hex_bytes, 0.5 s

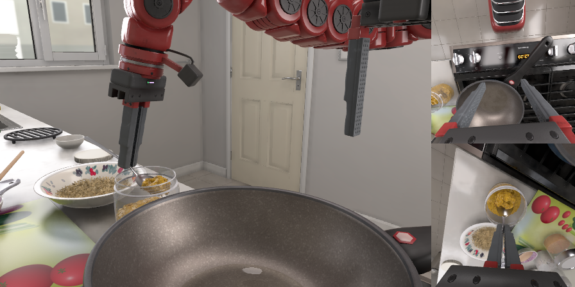R -140 153 489, -22 98 2, -45 -8 -89, 5. L 178 70 307, 0 100 0, 68 0 -73, 80. Camera 1176, 0 26 97, 100 1 0

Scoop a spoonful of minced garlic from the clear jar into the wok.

7827B67717839FF9EFFFF80180B7FE8008007FE000
